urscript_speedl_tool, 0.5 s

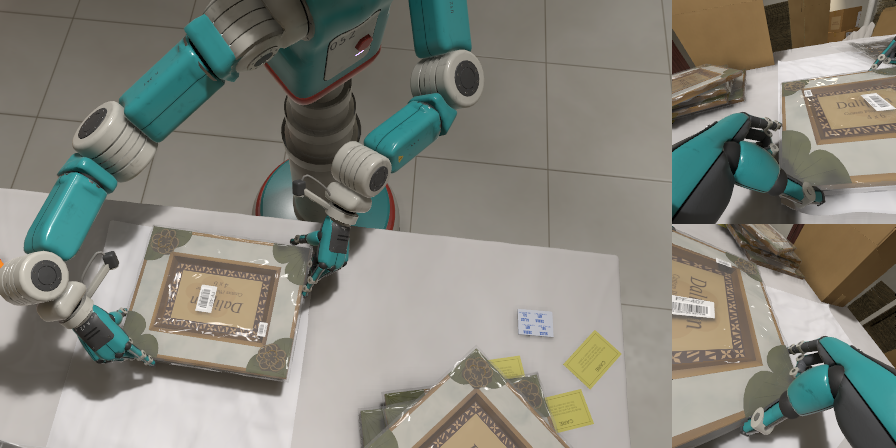R -264 809 182, 26 95 15, 54 -2 -84, 51, tips 10 -12 79, 10 69 82, 4 29 49, -7 26 44, -14 26 40. L -53 810 281, -67 73 -17, -23 1 97, 48, tips 10 8 81, 10 -70 82, 4 -29 50, -7 -26 44, -14 -25 40. Camera 849, 0 92 39, 100 0 0

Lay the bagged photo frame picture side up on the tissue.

speedl(in_tool([-0.059, -0.022, 0.037, 0.00, -0.04, 0.00]), a=5) # right
rq_move(113) # right
set_thumb([-0.002, 0.008, 0.003]) # right
set_index([0.000, 0.000, 0.000]) # right
set_middle([0.000, 0.000, 0.000]) # right
set_ring([0.000, 0.000, 0.000]) # right
set_little([0.000, 0.000, 0.000]) # right
speedl(in_tool([-0.001, 0.005, 0.070, 0.00, 0.00, 0.00]), a=5) # left
rq_move(124) # left
set_thumb([0.002, -0.002, -0.001]) # left
set_index([0.000, 0.000, 0.000]) # left
set_middle([0.000, 0.000, 0.000]) # left
set_ring([0.000, 0.000, 0.000]) # left
set_little([0.000, 0.000, 0.000]) # left
